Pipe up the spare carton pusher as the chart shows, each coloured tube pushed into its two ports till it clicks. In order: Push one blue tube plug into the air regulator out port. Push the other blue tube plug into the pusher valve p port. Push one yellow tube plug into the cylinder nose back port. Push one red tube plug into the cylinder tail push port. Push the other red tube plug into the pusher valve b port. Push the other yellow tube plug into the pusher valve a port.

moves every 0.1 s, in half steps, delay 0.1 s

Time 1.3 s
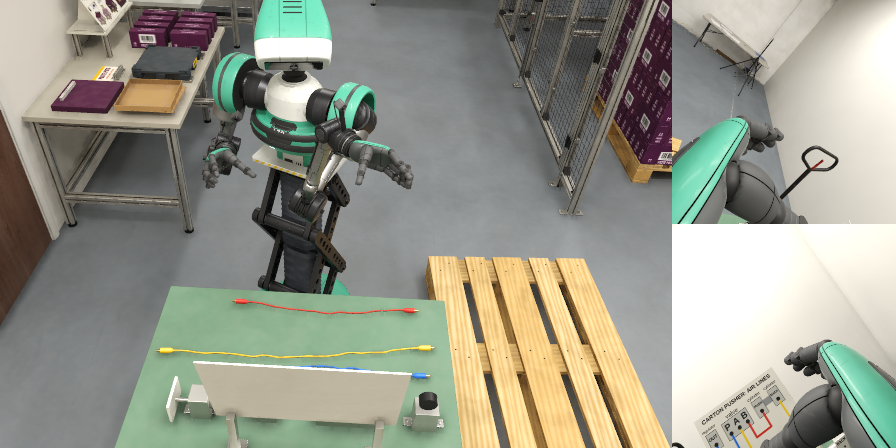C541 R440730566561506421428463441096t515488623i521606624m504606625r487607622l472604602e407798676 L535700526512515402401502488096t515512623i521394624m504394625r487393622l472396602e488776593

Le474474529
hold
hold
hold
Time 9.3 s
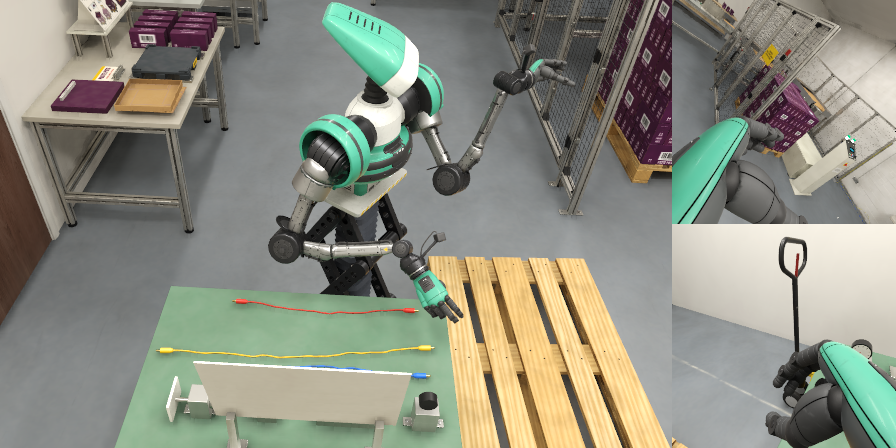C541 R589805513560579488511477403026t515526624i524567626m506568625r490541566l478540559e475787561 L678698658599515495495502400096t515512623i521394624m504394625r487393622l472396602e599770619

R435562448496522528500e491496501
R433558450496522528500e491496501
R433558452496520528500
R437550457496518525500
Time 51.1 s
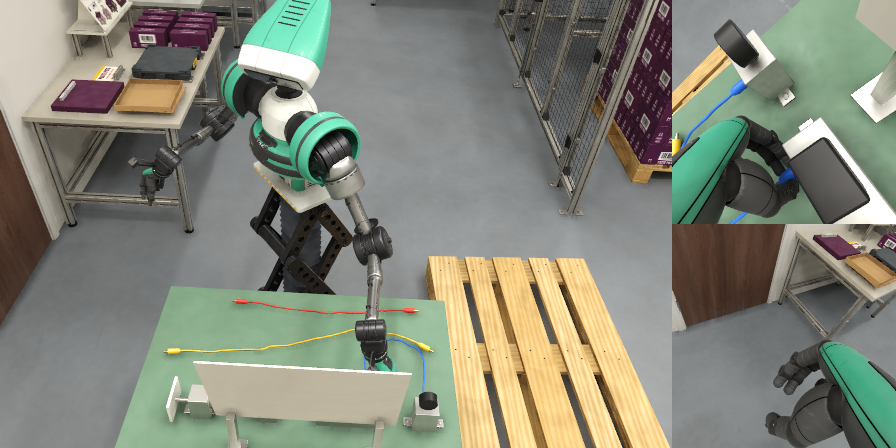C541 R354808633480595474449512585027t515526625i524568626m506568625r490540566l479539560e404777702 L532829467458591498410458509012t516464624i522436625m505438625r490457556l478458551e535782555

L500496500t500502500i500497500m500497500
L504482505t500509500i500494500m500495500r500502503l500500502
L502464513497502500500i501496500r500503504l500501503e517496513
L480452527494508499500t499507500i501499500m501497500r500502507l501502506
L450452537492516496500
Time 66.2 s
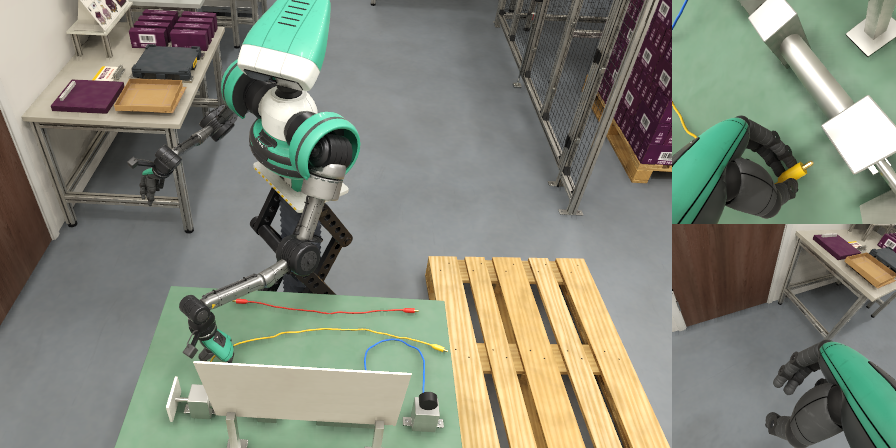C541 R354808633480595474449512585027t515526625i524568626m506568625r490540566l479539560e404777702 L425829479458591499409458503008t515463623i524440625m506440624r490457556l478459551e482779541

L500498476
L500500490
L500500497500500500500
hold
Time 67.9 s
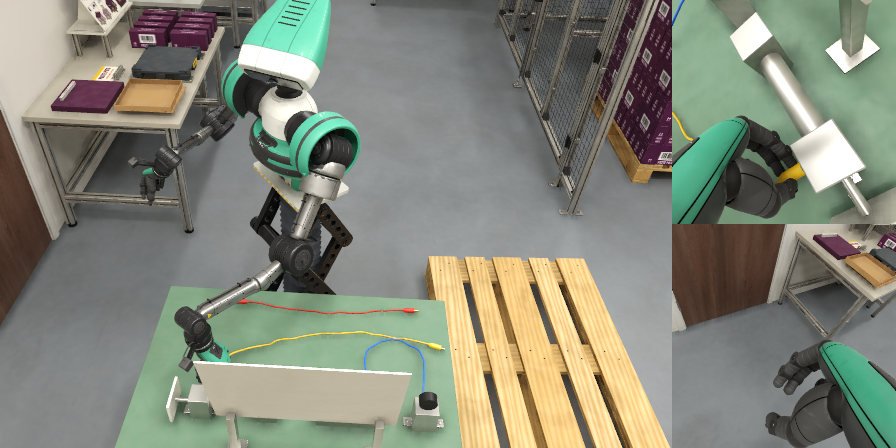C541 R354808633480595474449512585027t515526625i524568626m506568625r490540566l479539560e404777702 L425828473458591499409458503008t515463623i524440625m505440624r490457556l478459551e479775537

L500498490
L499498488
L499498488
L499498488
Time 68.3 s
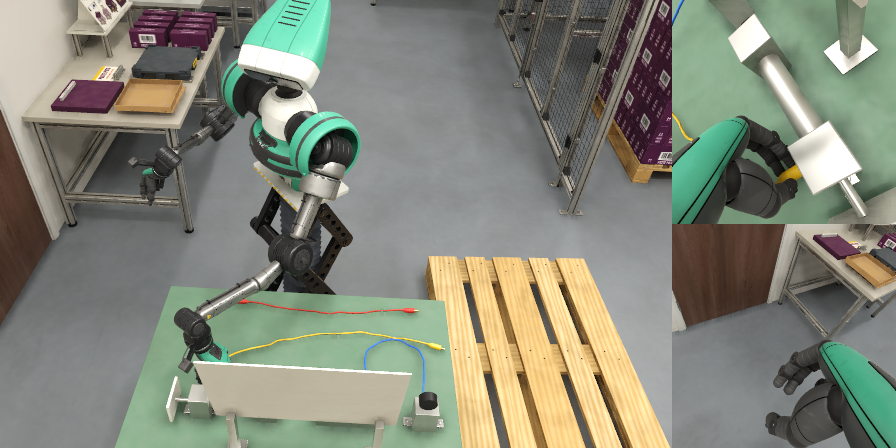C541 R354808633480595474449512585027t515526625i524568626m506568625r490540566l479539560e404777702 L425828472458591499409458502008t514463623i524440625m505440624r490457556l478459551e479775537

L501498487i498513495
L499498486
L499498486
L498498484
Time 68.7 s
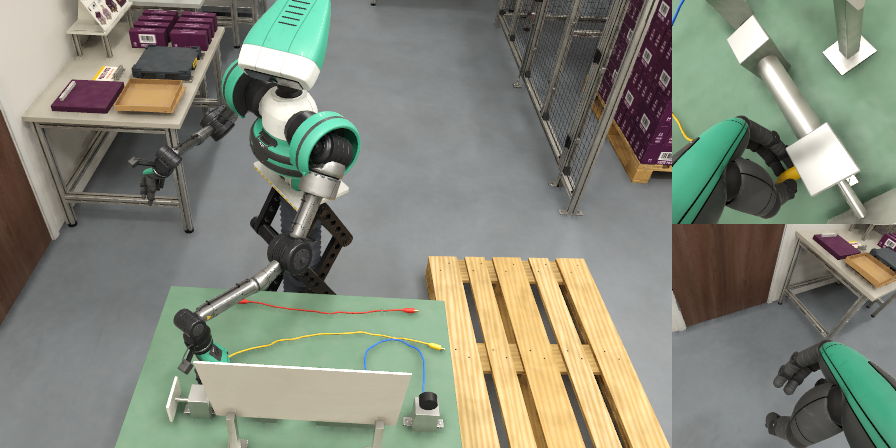C541 R354808633480594474449513585027t515526625i524568626m506568625r490540566l479539560e404777702 L425828471458591500409458502008t514463623i524440625m505440625r490457556l478459551e478774536

L498498484
L498496484
L500496483t507475489
L499498481
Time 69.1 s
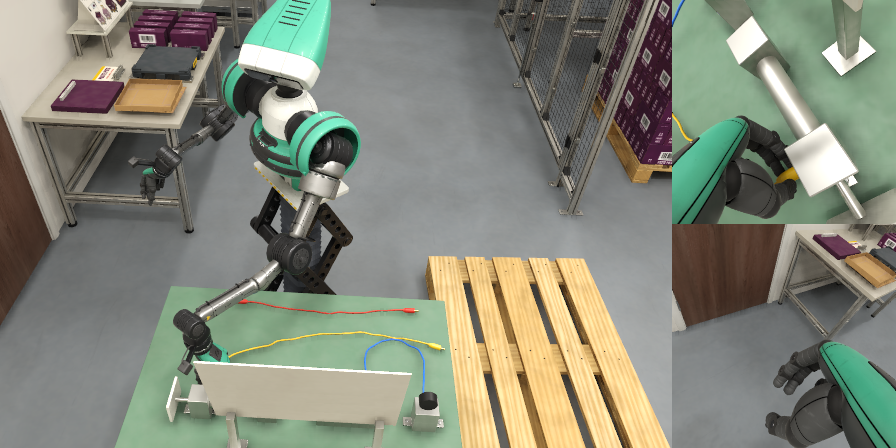C541 R354808634480594474449513585027t515526625i524568626m506568625r490540566l479539560e404777702 L425828471458591500409458502008t513463623i524440625m505440625r490457556l478459551e478773536

L499498481
L498498484
hold
L498496484
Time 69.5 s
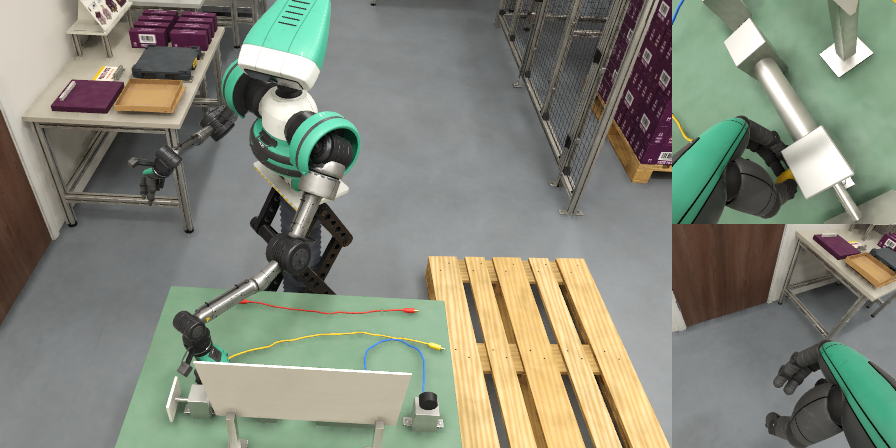C541 R354808633480594474449513585027t515526625i524568626m506568625r490540566l479539560e404777702 L425828470458591500409458502008t513463623i524440625m505440625r490457556l478459551e477773535

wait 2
L500496483
L499496481
L498496484
L499496491t505475489m500513494
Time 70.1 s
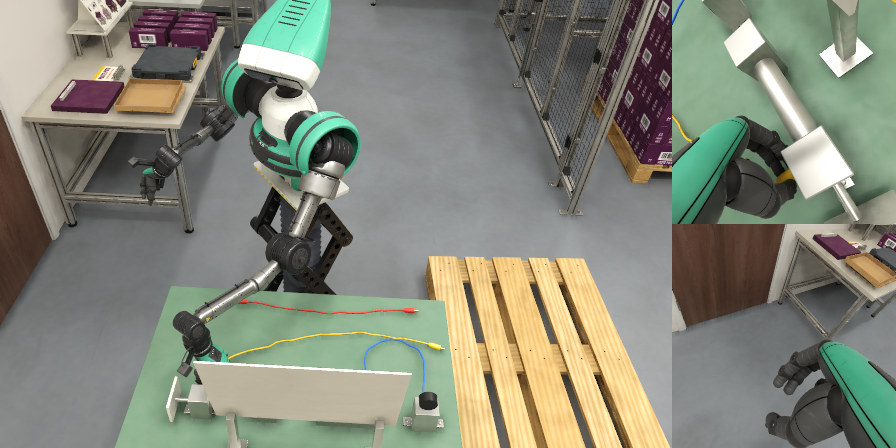C541 R354808634480594474449513585027t515526625i524568626m506568625r490540566l479539560e404777702 L425828470458591500409458502008t513463623i524440625m505440625r490457556l478459551e477772535

L499496498
L499496506
L500498510
hold
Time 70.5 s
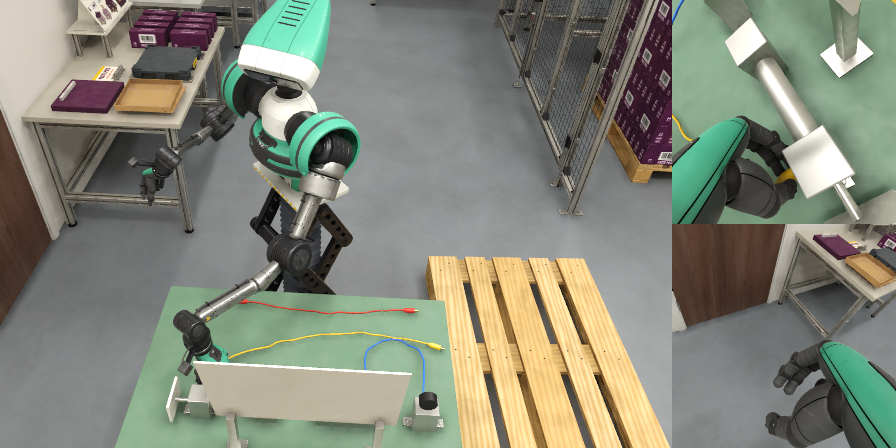C541 R354808633480595474449512585027t515526625i524568626m506568625r490540566l479539560e404777702 L425828471458591499409458502008t514463623i524440625m505440625r490457556l478459551e478774536

hold
hold
L500498503t501487495i498507498m500506497
L500500500t499500500i500501500m500500501
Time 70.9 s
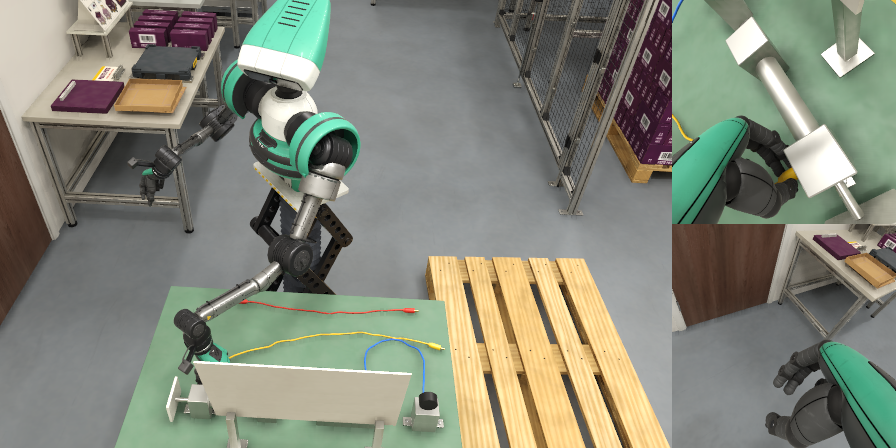C541 R354808633480595474449512585027t515526625i524568626m506568625r490540566l479539560e404777702 L425828471458591498409458503008t515463623i525440625m505440625r490457556l478459551e478774536

L500500500t500501500i500499500m500499500
L500500500t500501500i500499500m500499500
Lt500501499i500498499m500498499
L500498500t500502500i500497500m500497500
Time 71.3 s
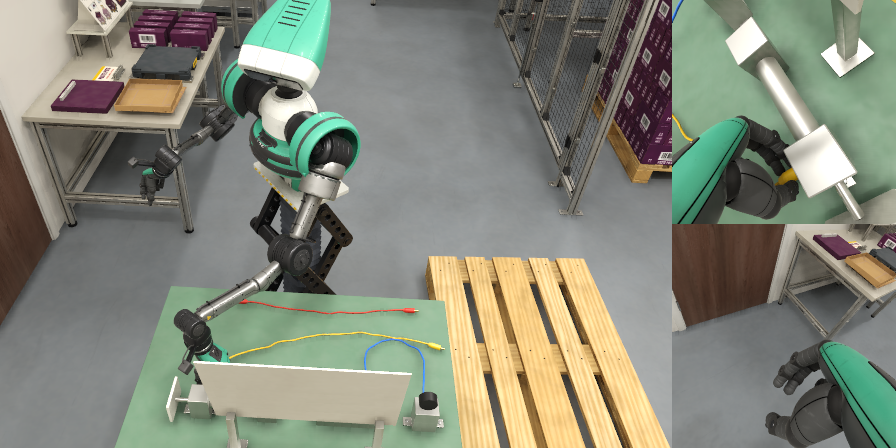C541 R354808633480595474449512585027t515526625i524568626m506568625r490540566l479539560e404777702 L425828471458591499409458503012t515465624i525438625m505438625r490457556l478459551e478774536

L505482506t500509500i500493500m500493500r500502503l500500502
L512464516500502500500t500508501i499495501m500495501r501503504l500501503
L518454534494512499500i499498500m501497500r500502506l501502506
L520456555490524497500e553538525
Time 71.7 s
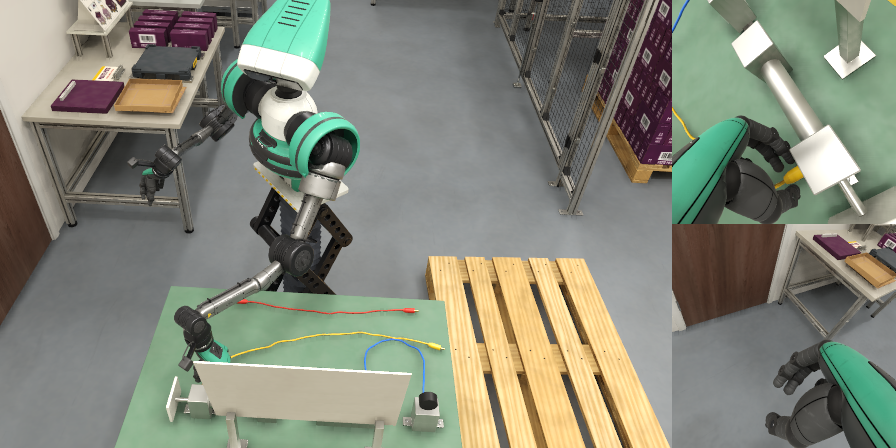C541 R354808633480595474449512585027t515526625i524568626m506568625r490540566l479539560e404777702 L426823473458591499409458504026t515473624i524432625m506432625r490460559l478459553e482777538

L520466567486532495500l500500503e561538530
L517478571486536495500r500500502l500500502e562534531
L513488572486536495500r500500502l500500502e561530532
L513494572485536493500
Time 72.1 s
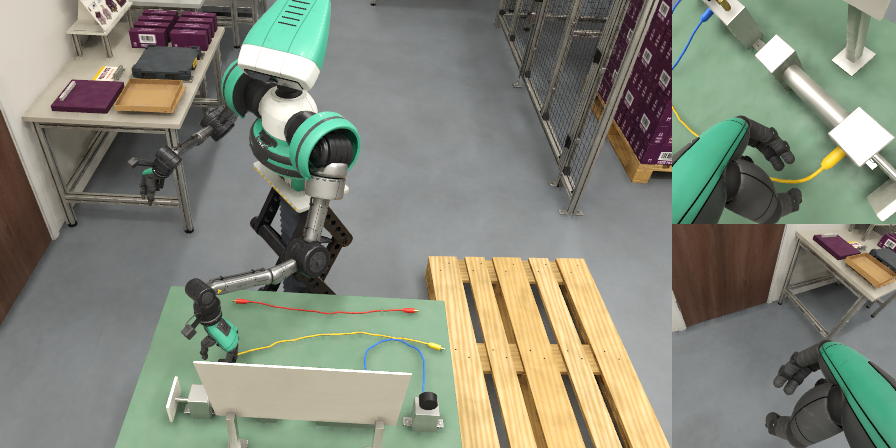C541 R354808633480595474449512585027t515526625i524568626m506568625r490540566l479539560e404777702 L430817486460592499412462527027t514474624i524433625m506432625r490460563l478460558e494784544

L513496572484538495500r500500502
L514498574485538496500l501500501
L514502574486536495500
L513506572486536495500
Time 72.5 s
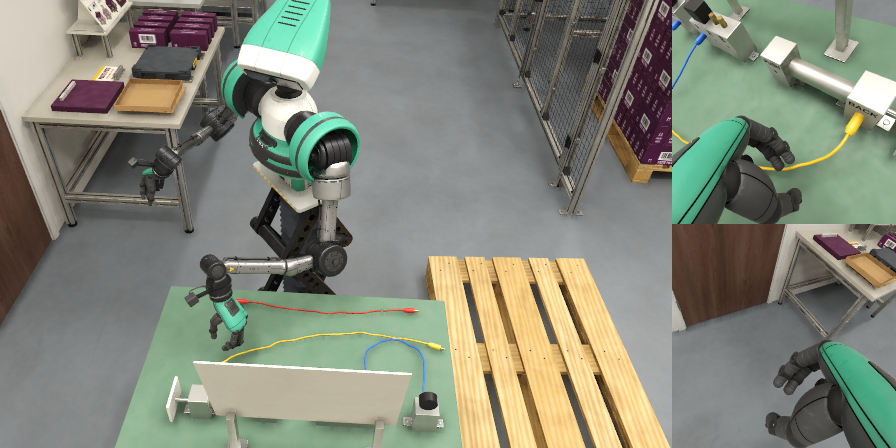C541 R354808633480595474449512585027t515526625i524568626m506568625r490540566l479539560e404777702 L433816499462593498420468550027t514474624i524433625m506432625r490460565l478460559e504787549

L513510572485536493500
L513514572485536496500
L515516571485536496500e562490507
L514518569485536496500
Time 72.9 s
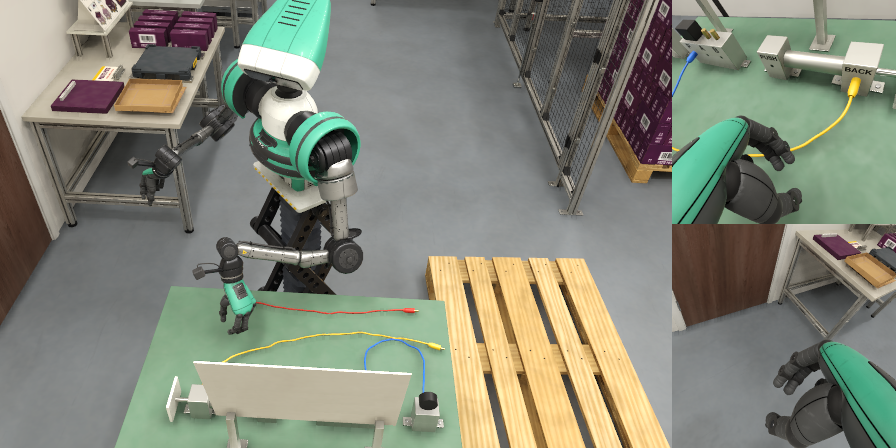C541 R354808633480595474449512585027t515526625i524568626m506568625r490540566l479539560e404777702 L436818514465594497434478572027t514474624i524433625m506432625r490460566l479460559e516788553

L514518569485536493500
L515518571486536495500
L515516571485536496500
L515518571485536496500
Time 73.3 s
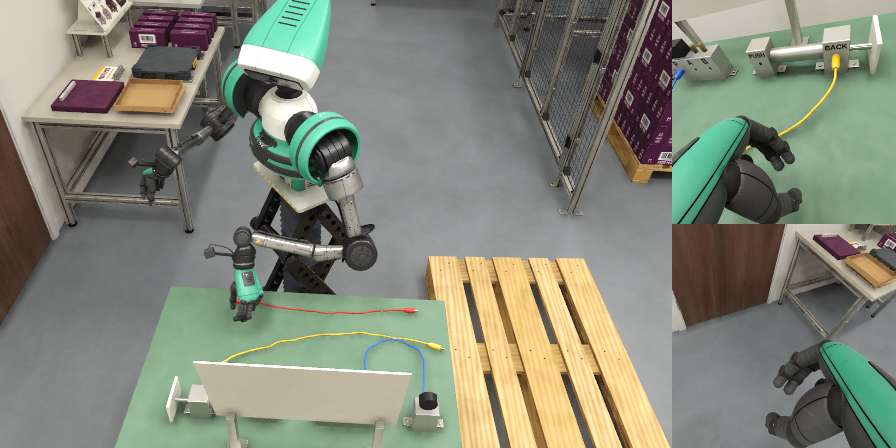C541 R354808633480595474449512585027t515526625i524568626m506568625r490540566l479539560e404777702 L439822530468595495457490590027t514474624i524433625m506432625r490460566l479460560e530784554

L512520571484536495500
L509522570486536495500
L504518569486536495500e515488494
L504514569486536495500e510492493
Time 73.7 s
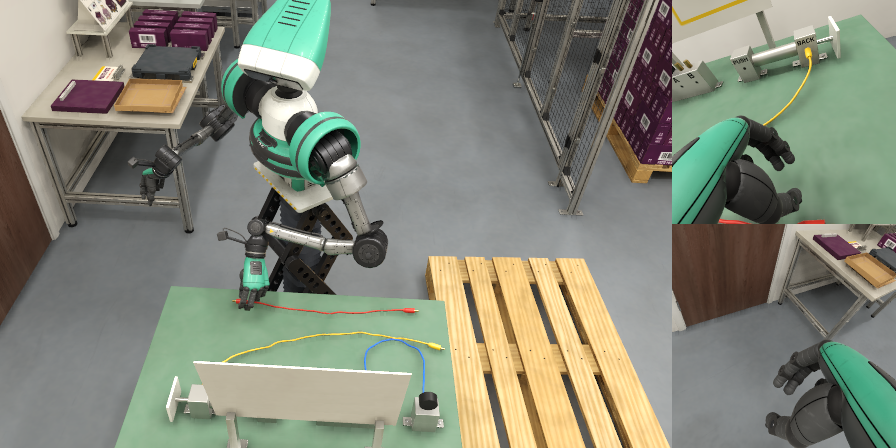C541 R354808633480595474449512585027t515526625i524568626m506568625r490540566l479539560e404777702 L441826544469595492480502598027t514474624i524433625m506432625r490460566l479460560e535782554

L510512562485534496500e515490494
L522512553488528497500e522486496
L518506531494516499500
hold
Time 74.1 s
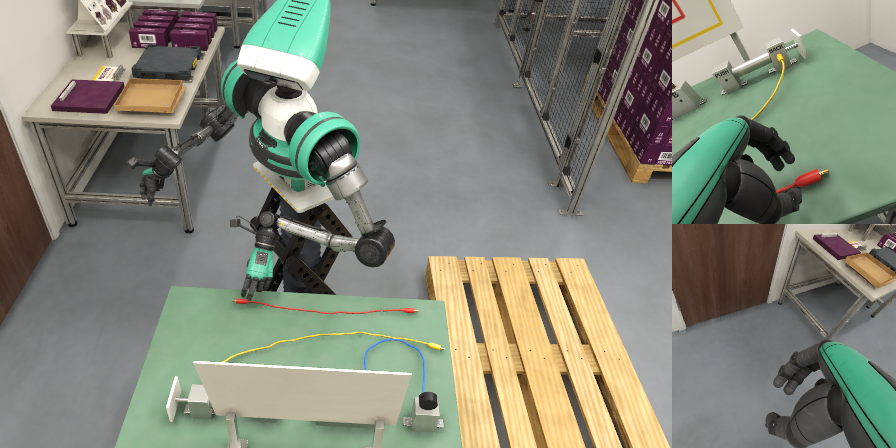C541 R354808633480595474449512585027t515526625i524568626m506568625r490540566l479539560e404777702 L444828556470595489502512599027t514474624i524433625m506432625r490460566l479460560e538780553

L501502502
hold
hold
L485504486508500487500
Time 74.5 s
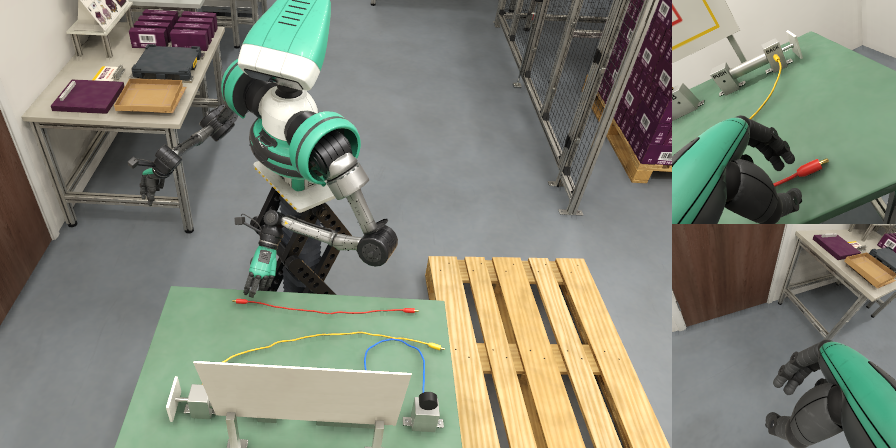C541 R354808633480595474449512585027t515526625i524568626m506568625r490540566l479539560e404777702 L444829557470595490503511599027t514474624i524433625m506432625r490460566l479460560e538779553

L472510476516500474500
L466518470521500467500
L471526477521500467500
L481532484515500477500
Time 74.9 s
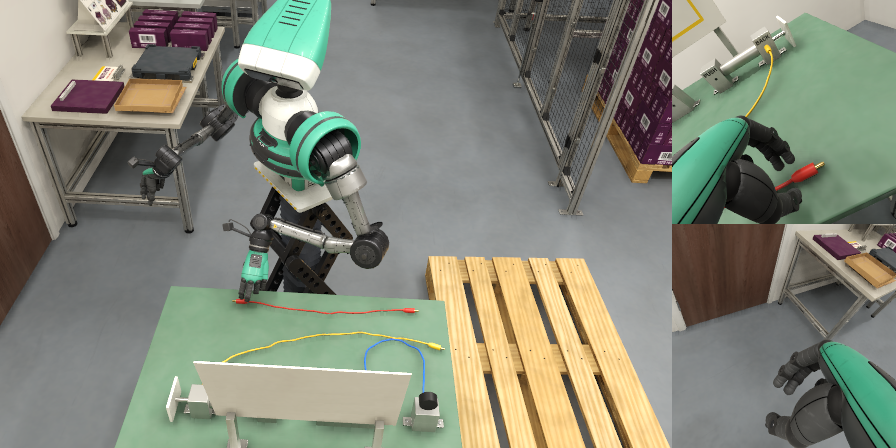C541 R354808633480595474449512585027t515526625i524568626m506568625r490540566l479539560e404777702 L441831553484599498504503600027t514474624i524433625m506432625r490460566l479460560e532783553

L491534491509500489500
L499530498
L500522500502500499500
Lm500499501
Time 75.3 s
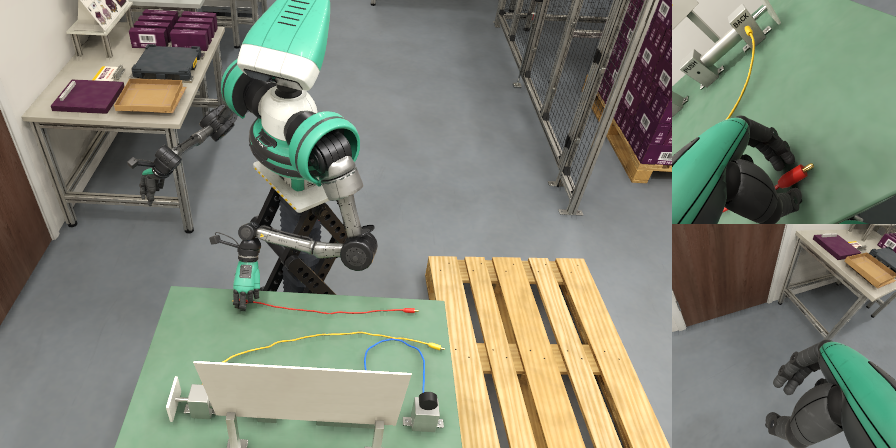C541 R354808633480595474449512585027t515526625i524568626m506568625r490540566l479539560e404777702 L438837551494600505504495600026t514474624i524433625m506433624r490460566l479460560e526786554

L502514503i500498501
L502514503502500499500m500498502
hold
Li501497501m500497502
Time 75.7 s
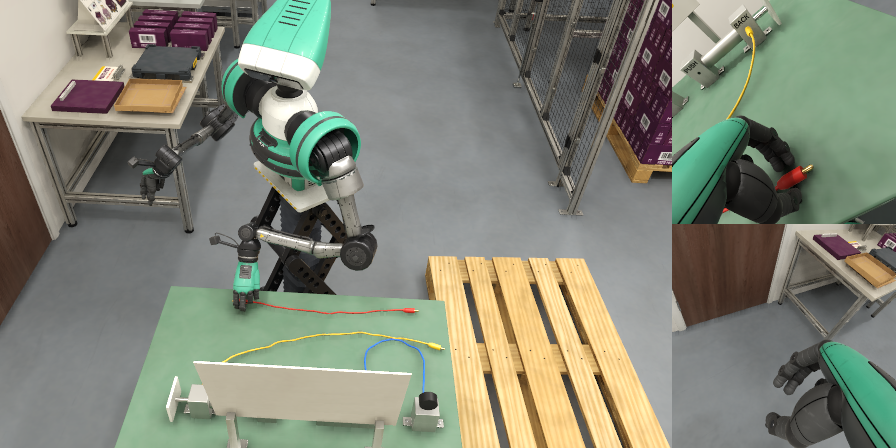C541 R354808633480595474449512585027t515526625i524568626m506568625r490540566l479539560e404777702 L438838551495600504503496600025t514474624i523434625m506434624r490460566l479460560e526786554

L504508505
L505500504i501496501m500496502
Li501496501m500496502
L503512500i500497501m500497502
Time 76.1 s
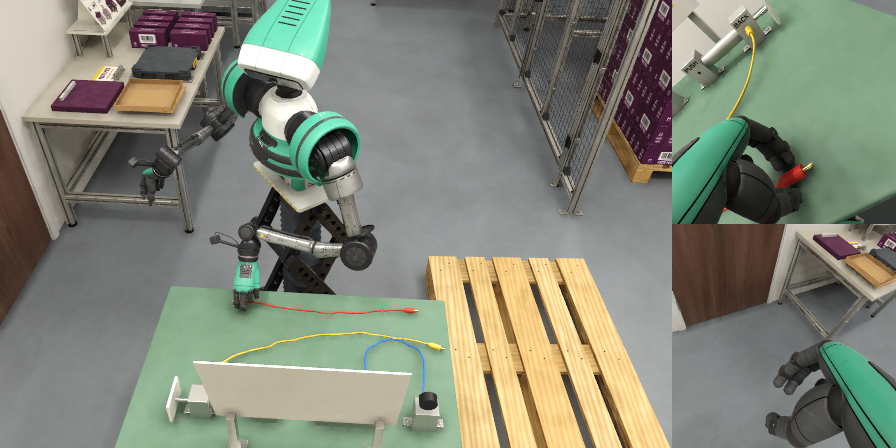C541 R354808633480595474449512585027t515526625i524568626m506568625r490540566l479539560e404777702 L438837551495600505504495600027t514474624i524431625m506432625r490460566l479460560e526786554

L503516500i500500501e501498494
hold
L504516502502502499500m501496502
Li500499500
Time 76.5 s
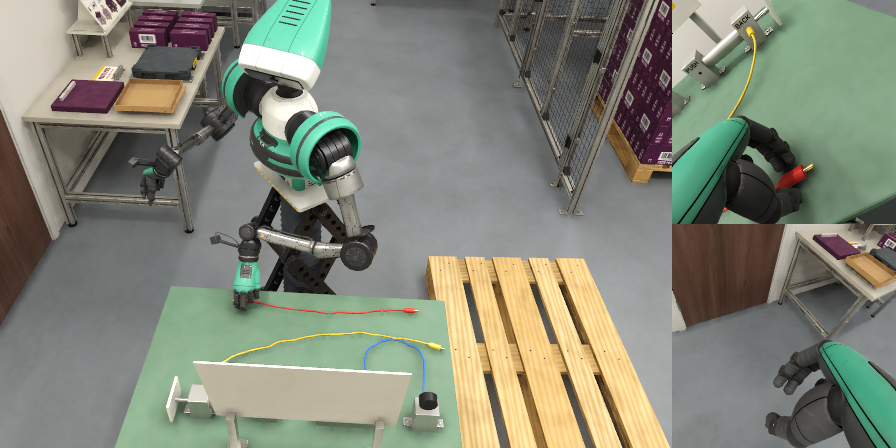C541 R354808633480594474449512585027t515526625i524568626m506568625r490540566l479539560e404777702 L438837551494600504504496600026t514474624i524432626m506433625r490460566l479460560e526786554

hold
Lt501498500i500503500m500500501
Lt501496500i500505500m500504501
Lt500496500
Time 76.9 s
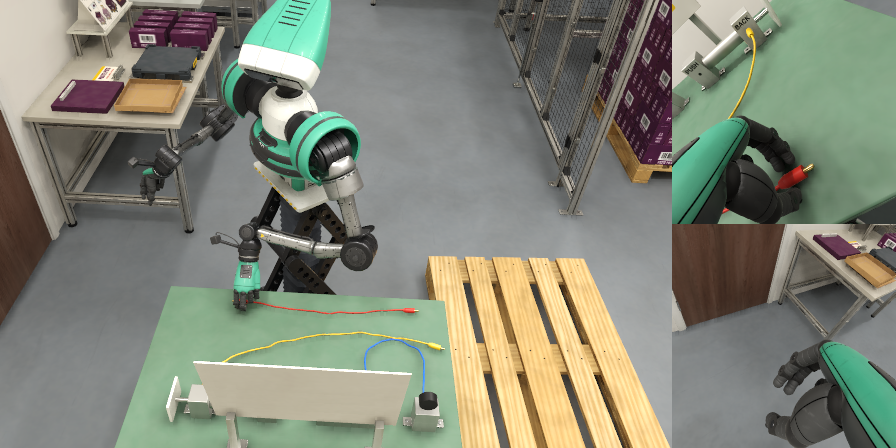C541 R354808633480594474449512585027t515526625i524568626m506568625r490540566l479539560e404777702 L438837551494600504504496600023t515472624i524434625m506435625r490460566l479460560e526786553

Lt500496500i500505500m500504500
Lt500499500i500502500m500500501
Lt500495499i499504499m500502499l500500499
Lt501487496i499508498m500506498r500500497l500500498
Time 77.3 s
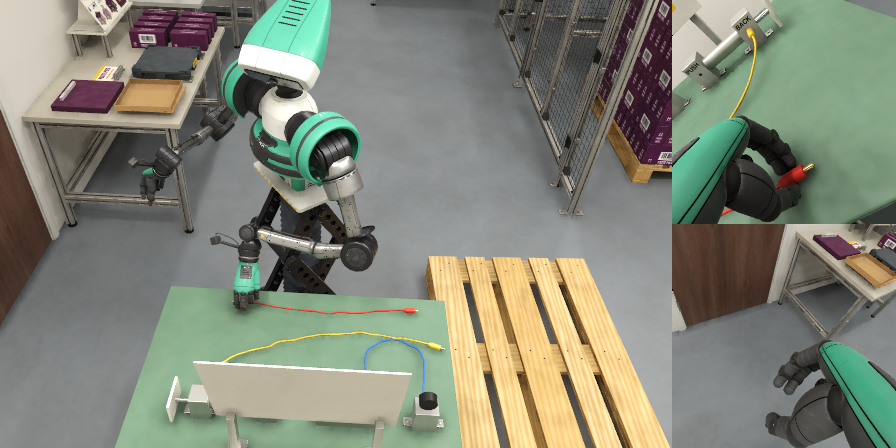C541 R354808633480595474449512585027t515526625i524568626m506568625r490540566l479539560e404777702 L438837550494600504504497600017t515469624i524436625m506438625r490460566l479460559e526786553

Lt502479492i498513496m499510496l500500497
Lt502481493m499510496r500500497
Lr500500497l501499498
L505510506l501499498
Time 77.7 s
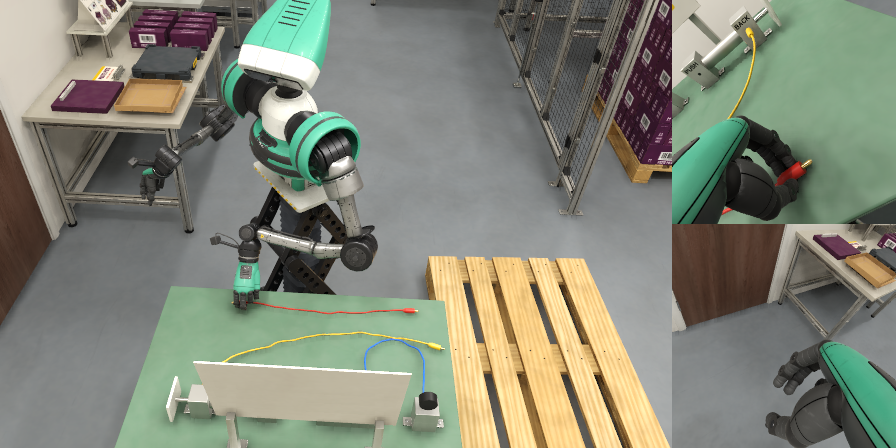C541 R354808633480595474449512585027t515526625i524568626m506568625r490540566l479539560e404777702 L438838551494600504504496600009t515464623i523439624m505441624r490460562l479460556e526786553

L502498506t502482493i499510497m500509496r500500497l501499498
L502482506l500500498
L501464502t501483494r500499497l500500498
L501454502t501485495i498508498m500508497l500500498
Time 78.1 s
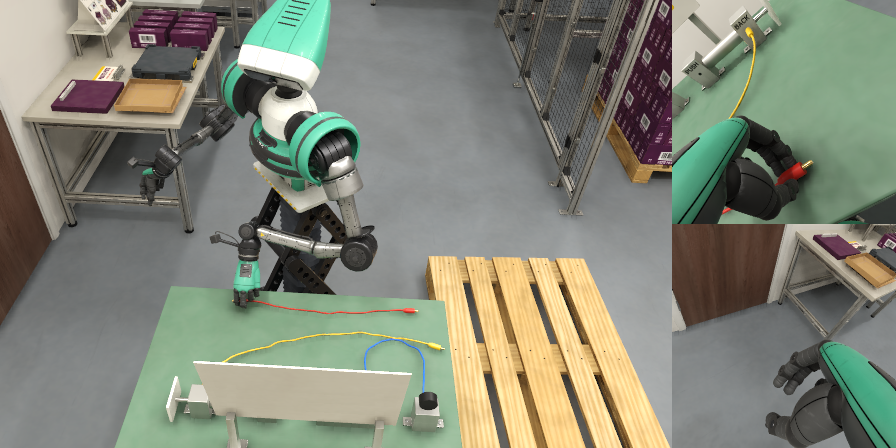C541 R354808633480595474449512585027t515526625i524568626m506568625r490540566l479539560e404777702 L439835551495600505504495600009t515464623i524440624m506441624r490460560l479459554e526786553

L500468500t501487495i498507498m500507497r500499498l500499498
Lt501489496i499505499m500506498r500499498l500499498
Lt501491498i500504499m500504499
L500500500t501493498i500503499r500499499
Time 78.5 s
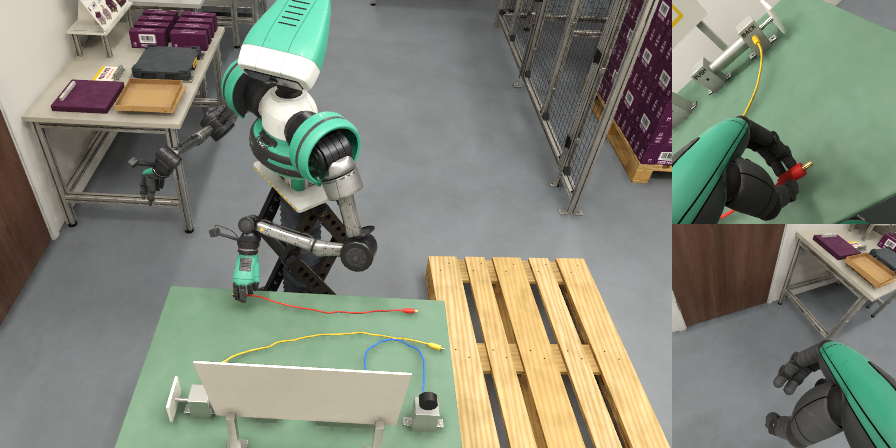C541 R354808633480595474449512585027t515526625i524568626m506568625r490540566l479539560e404777702 L439830551495600505504495600010t515465623i524440625m506440625r490458557l478458551e526785553

Lt501494498r500499499
Lt500496499i499502500m500503499
L505492494501494502500t501489496i499505498m500506497r500499501l500500501
L512478479504484502500t502479492i498510497m499510495
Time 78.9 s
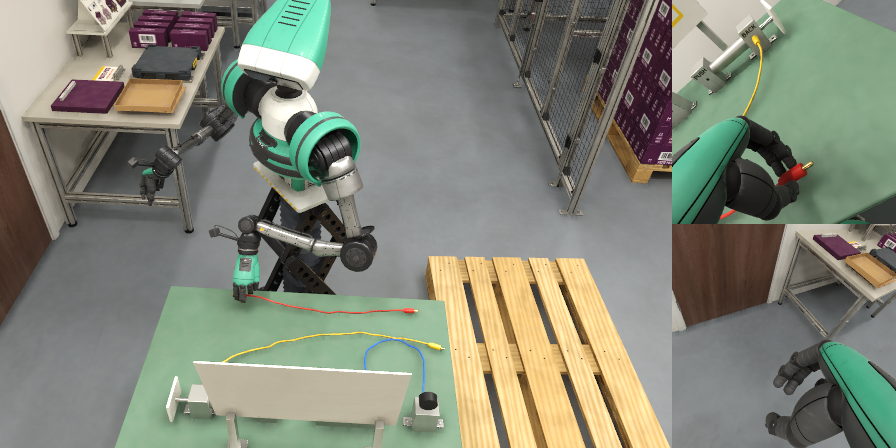C541 R354808633480595474449512585027t515526625i524568626m506568625r490540566l479539560e404777702 L439830551495600505504495600011t515466624i523440625m506440625r490458556l478458551e526785553

L518470467505474504500t503475489i498512495m499512494
L522470459506466505500t503474489i498512496m499513494r499500499l500500499
L524478455508462507500i498513495e513496501
L526484451508462507500
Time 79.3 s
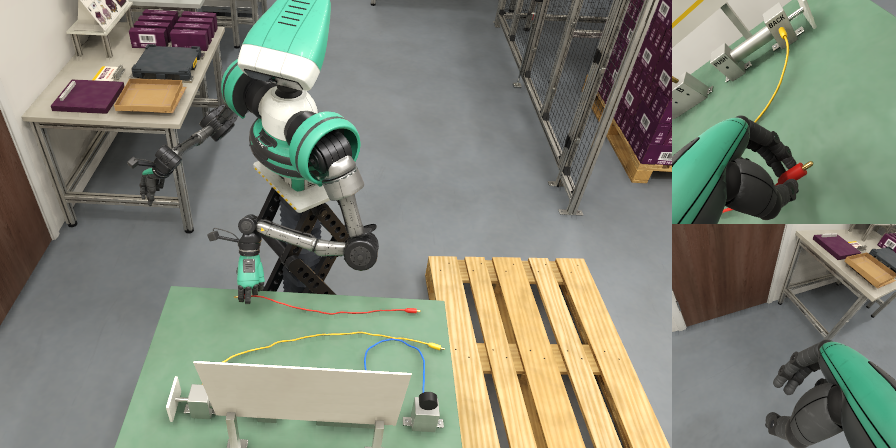C541 R354808633480595474449512585027t515526625i524568626m506568625r490540566l479539560e404777702 L443824543489599509482489598008t515464623i523440625m506441624r490457556l478458551e528785553

L528490450506462508500
L528494450506462505500
L526496451506462505500
L526498451508462507500
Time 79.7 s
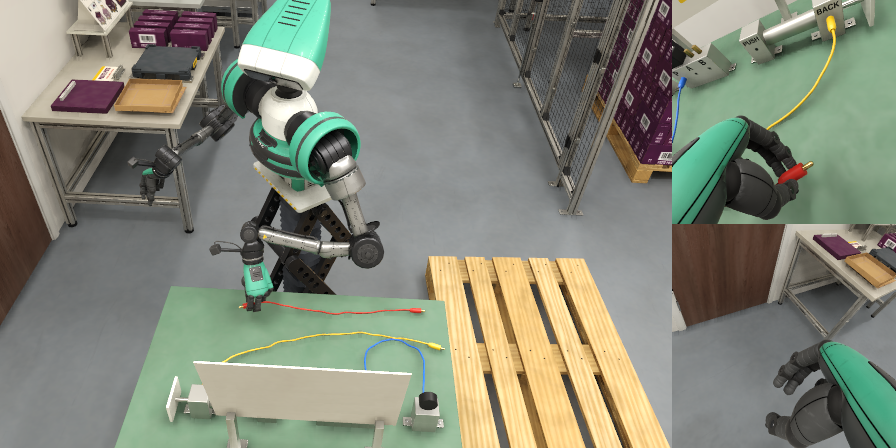C541 R354808633480595474449512585027t515526625i524568626m506568625r490540566l479539560e404777702 L448823533482598510457483589008t515464623i523440625m506441624r490457556l478458551e531785556

L528498450508462507500
L528500450506462505500
L528500450506464505500e499504508
L528500450506464508500e498504507
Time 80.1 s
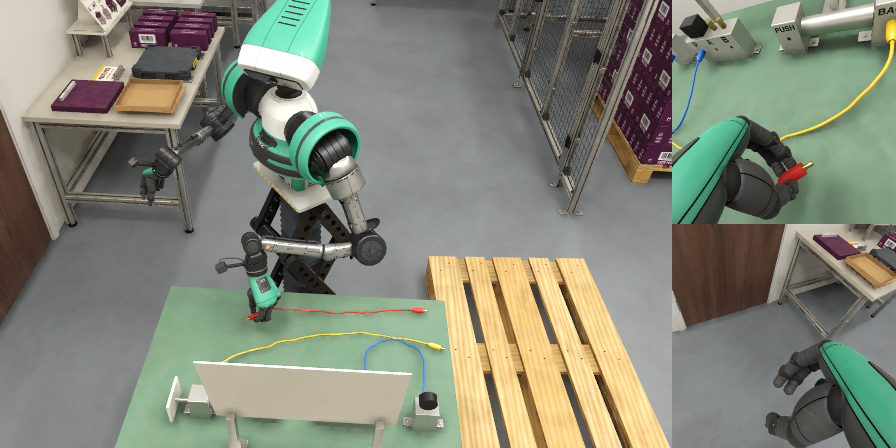C541 R354808633480595474449512585027t515526625i524568626m506568625r490540566l479539560e404777702 L454823523475596510437476574008t515464623i523440625m506441624r490457556l478458551e531785559

L528500450506462508500e494506509
L526502451506462505500e489508508
L526504451506462505500e485506506
L526506451506462505500
